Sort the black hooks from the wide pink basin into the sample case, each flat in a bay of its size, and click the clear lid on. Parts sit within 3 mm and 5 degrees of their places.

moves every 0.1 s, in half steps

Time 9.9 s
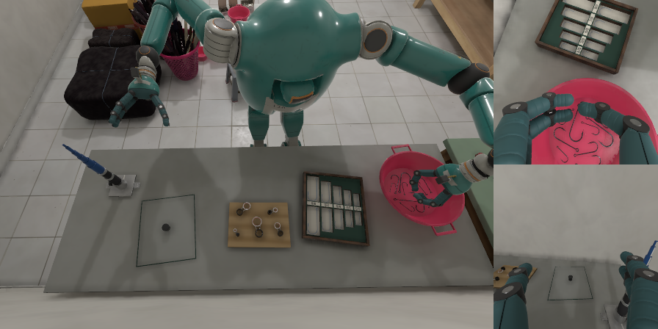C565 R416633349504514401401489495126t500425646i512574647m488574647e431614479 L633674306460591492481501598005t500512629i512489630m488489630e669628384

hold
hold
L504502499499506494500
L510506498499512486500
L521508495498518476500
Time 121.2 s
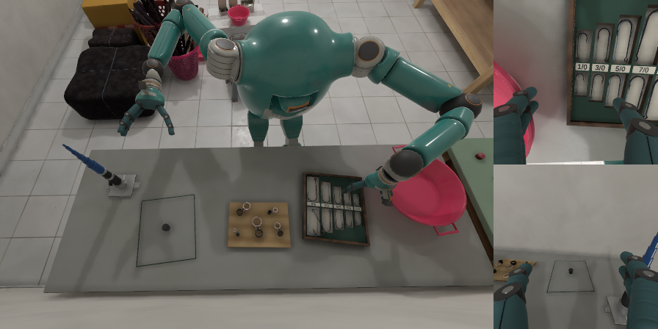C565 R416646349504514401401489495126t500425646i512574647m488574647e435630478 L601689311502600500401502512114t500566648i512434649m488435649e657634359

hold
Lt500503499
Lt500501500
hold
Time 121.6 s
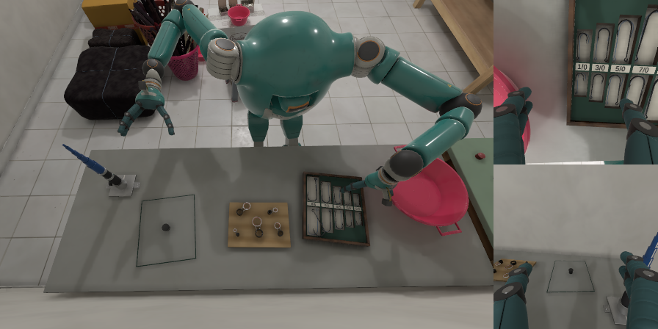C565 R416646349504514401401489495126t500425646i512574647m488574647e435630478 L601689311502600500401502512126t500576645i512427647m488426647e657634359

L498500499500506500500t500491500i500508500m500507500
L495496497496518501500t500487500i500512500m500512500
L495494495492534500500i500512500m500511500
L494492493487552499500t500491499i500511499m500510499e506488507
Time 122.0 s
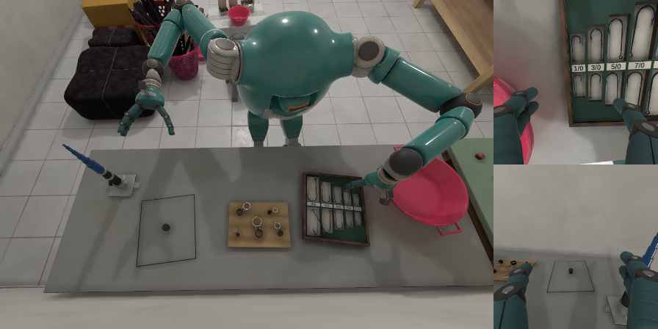C565 R416646349504514401401489495126t500425646i512574647m488574647e435630478 L600688310502600497403502525110t500564646i512438647m488437647e658634359

L495494489485564497500t500493500i500511500m500510500
L496496484485568495500t500494500i500512500m500511500
L498502482484570494500t500494500i500513500m500512500
L500502482482572492500t500493500i500512500m500511500
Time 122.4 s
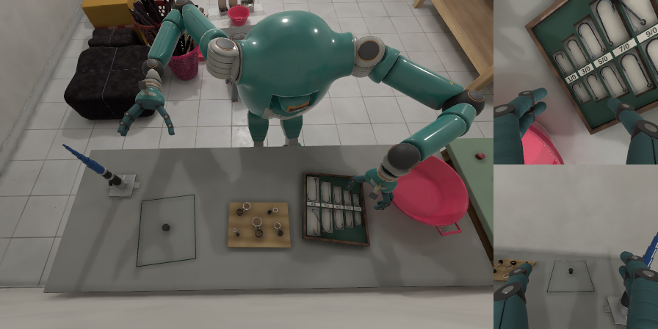C565 R416646349504514401401489495126t500425646i512574647m488574647e435630478 L600687307500599484428511568089t500556646i512452647m488449647e659632361

L500504484481570490500t500493500i500512500m500511500
L500504484480568486500t500492500i500512500m500512500
L500506484482568484500t500491500i500505500m500511500e512492514
L503506485481566482500t500491500i500505500m500505500
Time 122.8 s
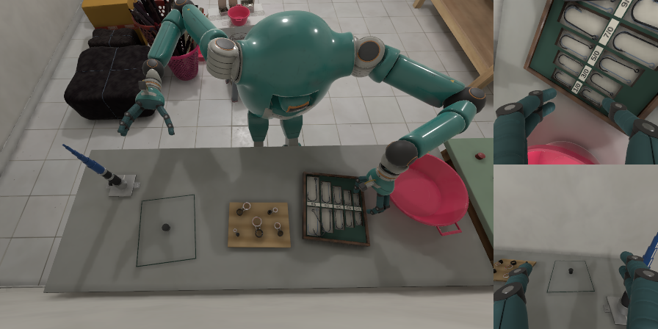C565 R416645349504514401401489495126t500425646i512574647m488574647e435630478 L600688303498596471474528592066t500547646i512464647m488463647e661632364

L503504485484558483500t500491500m500504500
L501504487488544486500t500490500
L500502492492526492500t500498499i500503499m500505499
L499500496497512497500t500498500i500501500m500501500
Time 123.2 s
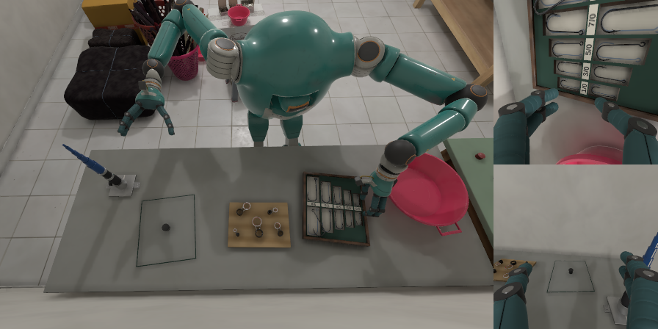C565 R416646349504514401401489495126t500425646i512574647m488574647e435630478 L600689300497593462509538592053t500537646i512467646m488467647e662631366

L500500500t500498500i500501500m500501500
Lt500494500i500503500m500503500
Lt500499500i500500501m500500499
Lt500499500i500499500m500499500
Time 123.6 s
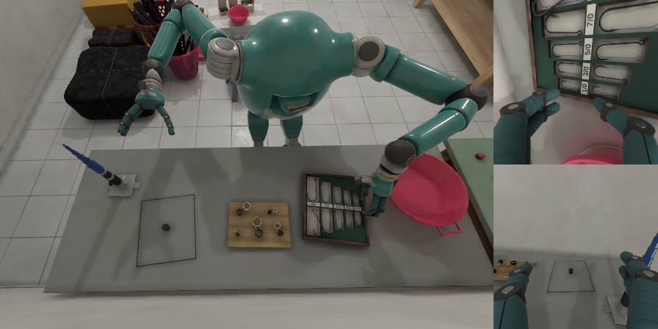C565 R416645349504514401401489495126t500425646i512574647m488574647e435630478 L600689300496593463510538592049t500534645i512468647m488468646e662631366

hold
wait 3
L497514497
L492528494
L493530496
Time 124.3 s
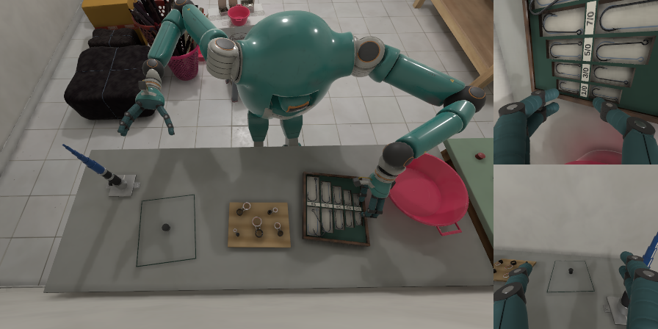C565 R416645349504514401401489495126t500425646i512574647m488574647e435630478 L599692299496593463510537592050t500534645i512467646m488467647e662633365

L498524499
L500518500
L500514500
L498508500
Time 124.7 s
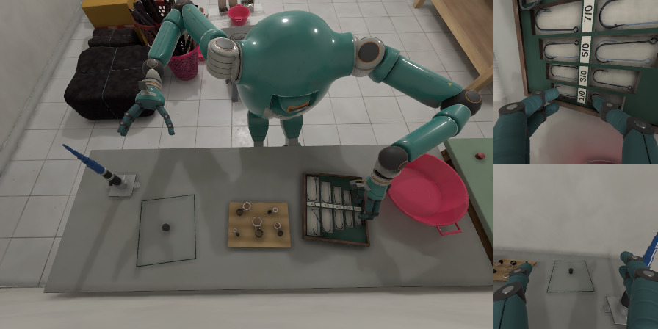C565 R416645349504514401401489495126t500425646i512574647m488574647e435630478 L599696299496593463510538592050t500534645i512467646m488467647e661636364

L494502501
L492502502
L494502499
hold
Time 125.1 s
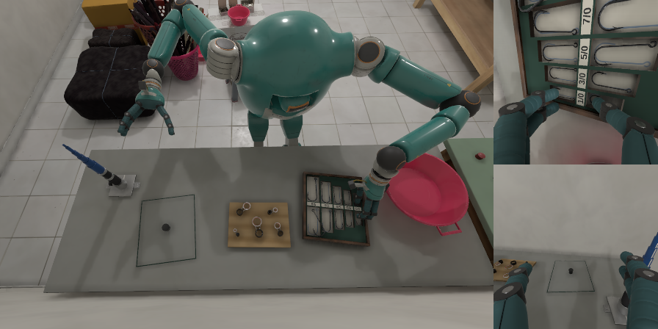C565 R416645349504514401401489495126t500425646i512574647m488574647e435630478 L598697299497593463510537592049t500533645i512467646m488467647e661636364

L498500500
L498496500t500501500
L502488500
L506476499
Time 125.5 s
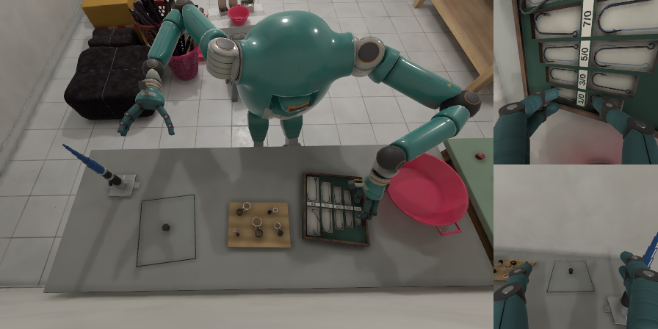C565 R416646349504514401401489495126t500425646i512574647m488574647e435630478 L598695299496593463510537592050t500534645i512467646m488467647e661635364

L506470501
L511472502
L513476501
L508486500
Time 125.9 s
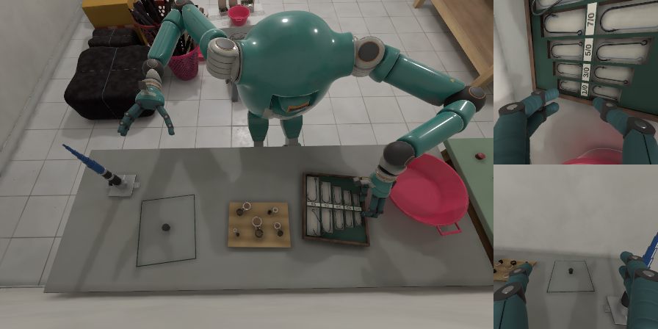C565 R416646349504514401401489495126t500425646i512574647m488574647e435630478 L599690299496593463510538592050t500534645i512467646m488467647e662632365

hold
hold
L498498484
L495494464e487498480
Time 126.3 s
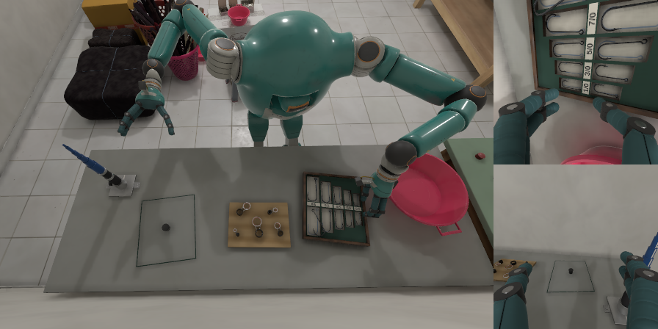C565 R416645349504514401401489495126t500425646i512574647m488574647e435630478 L600689298496593463510538592050t500534645i512467646m488467647e662632365

L494494442e476502467
L493498428e470510462
L493504438e471512466
L494506456e480510478
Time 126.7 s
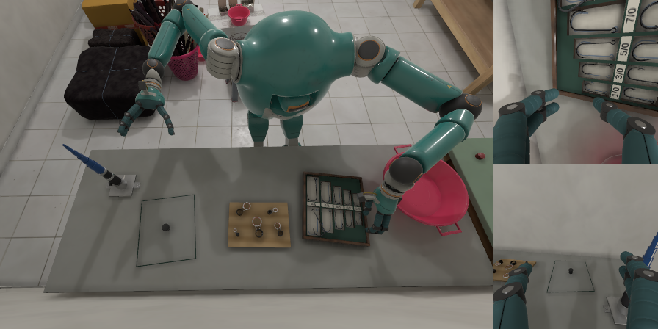C565 R416645349504514401401489495126t500425646i512574647m488574647e435630478 L599688286496593463510537592050t500534645i512467646m488467647e656633357

L497504478e489506488
Le497500497
hold
hold
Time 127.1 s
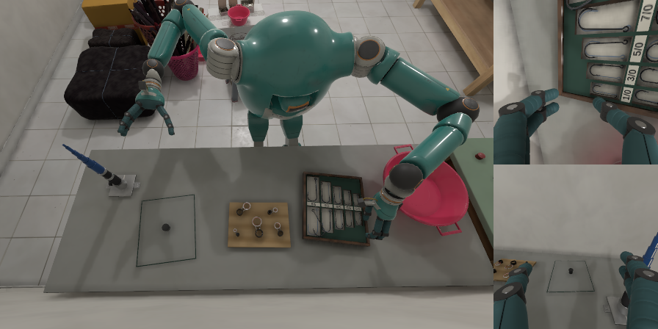C565 R416646349504514401401489495126t500425646i512574647m488574647e435630478 L598689282496593463510537592050t500534645i512467646m488467647e654634356

L496514499
L489528496
L491532498
L498526499498500500500
